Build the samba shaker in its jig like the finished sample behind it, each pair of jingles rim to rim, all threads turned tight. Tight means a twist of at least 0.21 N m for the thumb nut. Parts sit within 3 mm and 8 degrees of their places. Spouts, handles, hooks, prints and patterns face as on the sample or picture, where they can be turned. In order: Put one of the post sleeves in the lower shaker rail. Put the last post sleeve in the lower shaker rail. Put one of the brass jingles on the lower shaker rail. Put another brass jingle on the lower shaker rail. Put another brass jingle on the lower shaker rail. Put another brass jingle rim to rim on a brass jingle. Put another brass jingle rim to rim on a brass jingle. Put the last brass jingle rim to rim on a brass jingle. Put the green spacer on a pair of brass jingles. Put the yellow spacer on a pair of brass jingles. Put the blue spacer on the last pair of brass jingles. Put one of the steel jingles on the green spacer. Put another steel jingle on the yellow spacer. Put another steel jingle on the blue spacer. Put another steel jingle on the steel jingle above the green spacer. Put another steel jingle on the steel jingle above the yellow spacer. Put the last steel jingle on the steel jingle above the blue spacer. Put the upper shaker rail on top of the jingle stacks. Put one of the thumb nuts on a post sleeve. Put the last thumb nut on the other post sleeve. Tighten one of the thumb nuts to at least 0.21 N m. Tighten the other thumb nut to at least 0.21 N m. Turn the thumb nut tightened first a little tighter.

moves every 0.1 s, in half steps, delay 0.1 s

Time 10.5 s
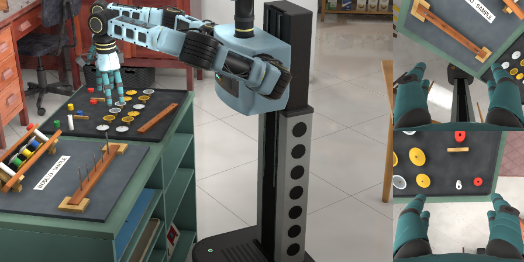C525 R399701847500600500403500522112t519434631i519566631m481566631r481434631e474656835 L431667671500600500464500593112t519566631i519434631m481434631r481566631e499625639

R504506499 L506498491
R504516499t500506500i500494500m500494500r500506500 L510498480
R504534499t500512500i500488500m500488500r500512500 L517500464
R502546498t500512500r500512500 L524500446
R504556497t500511500i500489500m500489500r500511500 L531500424
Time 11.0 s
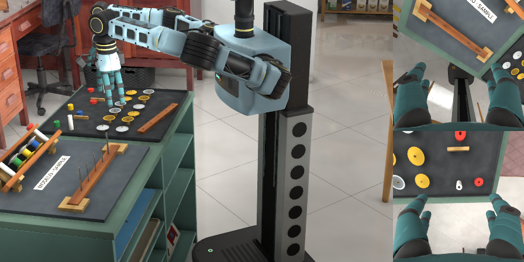C525 R399704848500600500403500522105t519439631i519561632m481561632r481439631e475657835 L432667669500600500464500593112t519566631i519434631m481434631r481566631e501625637

R504558499t500511500i500489500m500489500r500511500 L539498404
R504548499t500511500i500489500m500489500r500511500 L547498384
R504534499t500511500i500489500m500489500r500511500 L554498368
R502518500t500511500i500489500m500489500r500511500 L558500357e571510428
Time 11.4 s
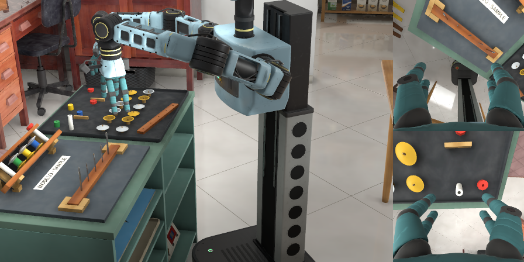C525 R399714847500600500403500522078t519454631i519548632m481548632r481452632e475658835 L437667654500600500464500593112t519566631i519434631m481434631r481566631e508626626

Rt500511500i500489500m500489500r500511500 L560500349e572510436
R502500500t500511500i500489500m500489500r500511500 L562500346
Rt500512500i500488500m500488500r500512500 L562500346
Rt500512500i500488500m500488500r500512500 L560498349
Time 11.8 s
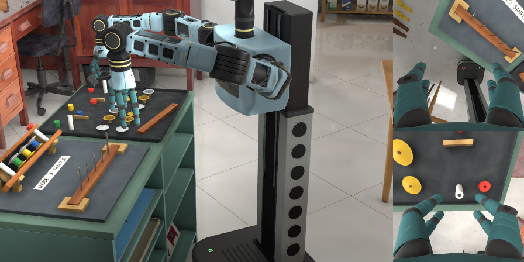C525 R399716847500600500403500522053t519467631i519536632m481536632r481464632e475659835 L447667629500600501464499593112t519566631i519434631m481434631r481566631e521628614

Rt500506500i500488500m500488500r500511500 L557500353
Rt500505499i500494499m500494499r500506499 L554500366
L549500382
Rt500506499i500494498m500494498r500507498 L541500402
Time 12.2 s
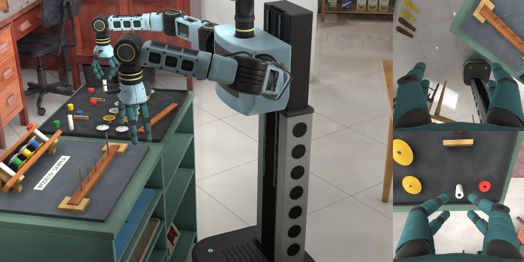C525 R399716847500600500403500522031t519477631i519524632m481524632r481476632e475659835 L456667605500600501464499593112t519566631i519434631m481434631r481566631e531632607

Rt500499500i500499500m500499500r500501500 L533500422
Rt500502499i500495499m500495499r500505499 L523500442
Rt500498501i500501501m500501501r500499501 L517498462
L510498478
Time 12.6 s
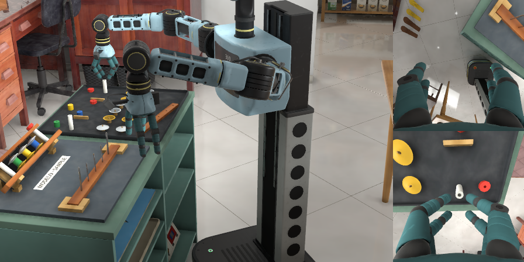C525 R399716847500600500403500522026t519479631i519521630m481521630r481479631e475659835 L462667590500600501464499593112t519566631i519434631m481434631r481566631e534634605

Rt500499501
hold
hold
hold
hold
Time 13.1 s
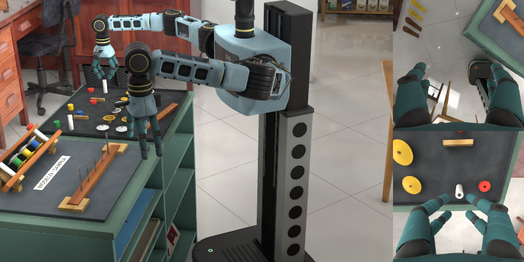C525 R399716847500600500403500522027t519479631i519522631m481522631r481479631e475659835 L463667588500600500464500593112t519566631i519434631m481434631r481566631e534634605

L504500499
L506498499
hold
hold
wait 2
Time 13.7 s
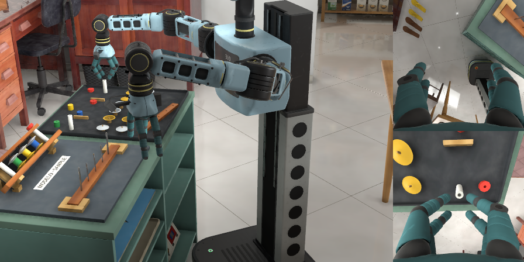C525 R399716847500600500403500522027t519479631i519522631m481522631r481479631e475659835 L463667587500600500464500593112t519566631i519434631m481434631r481566631e535634605

R500508500
R500518500
R500524500
R500524498t500506500i500495500m500495500r500506500
R500520498
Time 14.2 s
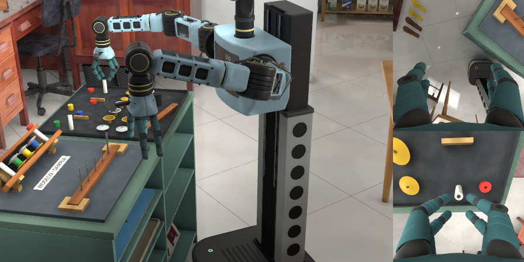C525 R399719848500600500403500522027t519479631i519522631m481522631r481479631e474659835 L463667587500600500464500593112t519566631i519434631m481434631r481566631e535634605

R502514498t500506500i500495500m500495500
Rt500505500i500494500m500494500r500506500
Rt500502499i500497499m500497499r500503499
Rt500506498i500492497m500492497r500508497
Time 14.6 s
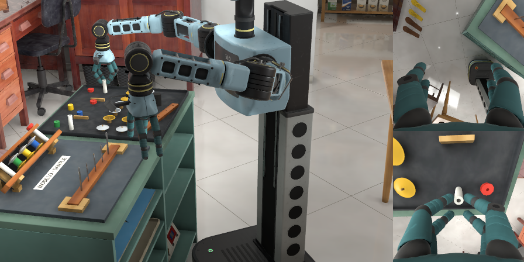C525 R399722847500600500403500522015t519485631i519516631m481516631r481484631e474660835 L463667587500600500464500593112t519566631i519434631m481434631r481566631e535634605

Rt500508496i500488495m500489495r500512495
Rt500509497i500487495m500488495r500512495
Rm500492497
hold
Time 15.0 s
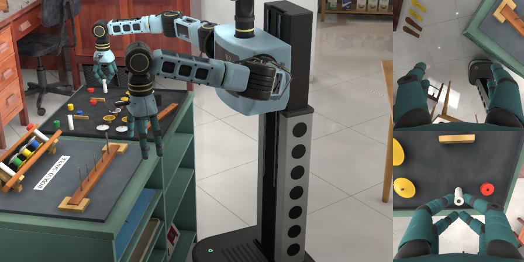C525 R399722847500600500403500522011t519487630i519514631m481507628r481494628e474660835 L463667587500600500464500593112t519566631i519434631m481434631r481566631e535634605

Rr500504498
R502494500t500503499i500493498m500501501r500499501
R502488500t500502499i500495498m500503501r500497501
R502474500500498500500
